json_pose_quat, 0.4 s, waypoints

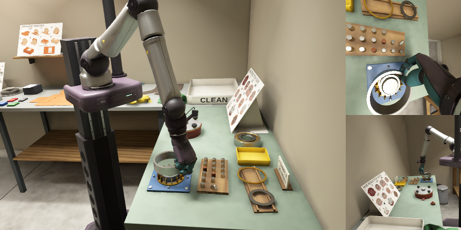R 477 96 933, -47 -6 -88, 88 10 -47, 6, tips 16 41 123, 23 60 124, 7 62 125, -10 40 58, -21 39 52. Base. Camera 1113 -409 1461, -74 56 -37, 62 78 -6
{"arm": {"position": [0.477, 0.096, 0.933], "rotation": [0.158, -0.645, -0.725, 0.184], "gripper": 0.006, "thumb": [0.016, 0.041, 0.123], "index": [0.023, 0.060, 0.124], "middle": [0.007, 0.062, 0.125], "ring": [-0.010, 0.040, 0.058], "little": [-0.021, 0.039, 0.052]}, "base": [0.000, 0.000, 0.000]}

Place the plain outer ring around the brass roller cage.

{"arm": {"position": [0.479, 0.094, 0.926], "rotation": [0.162, -0.646, -0.722, 0.188], "gripper": 0.000, "thumb": [0.019, 0.066, 0.110], "index": [0.021, 0.047, 0.119], "middle": [0.005, 0.045, 0.116]}}
